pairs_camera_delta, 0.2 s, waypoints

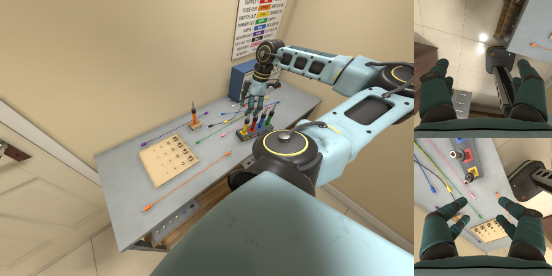R 183 -132 610, -9 65 75, 11 76 -64, 51, tips 19 -34 131, 19 33 131, -19 33 131, -19 -33 131. L -433 249 171, 0 65 76, 62 -60 51, 112, tips 19 66 131, 19 -66 131, -19 -66 131, -19 66 131. Base. Head -52 50. Camera 619, 0 -65 -76

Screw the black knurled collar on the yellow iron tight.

R: position x=-10 y=+18 z=-36 rotation rx=-0.5 ry=-0.1 rz=+0.1 grip=+1 thumb thumb_x=+0 thumb_y=+0 thumb_z=+0 index index_x=+0 index_y=+1 index_z=+0 middle middle_x=+0 middle_y=+1 middle_z=+0 ring ring_x=+0 ring_y=-1 ring_z=+0 | L: position x=+0 y=+0 z=+0 rotation rx=+0.1 ry=+0.0 rz=+0.0 | base forward=+0 left=+0 turn_left=+0.0 | head pan=+0.1 tilt=+0.0
